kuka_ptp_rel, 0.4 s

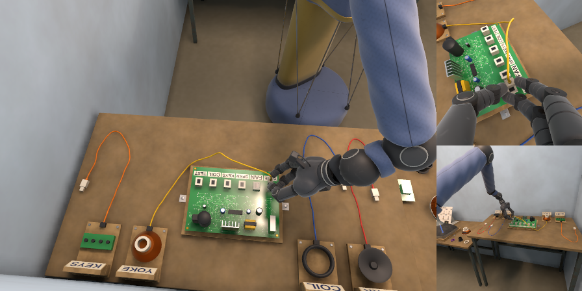R joints -44 137 0 87 -73 26 -11, 597 -819 94, -40 -34 -85, -49 87 -12, 0, tips 0 -14 176, 15 18 179, -15 -3 172. Torso joints 606. Base. Camera 770 -1082 855, -42 21 -89, 48 88 -2

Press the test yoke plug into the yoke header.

PTP_REL {A1 -0.02, A2 0.18, A3 0.36, A4 1.19, A5 0.72, A6 -1.81, A7 1.09}
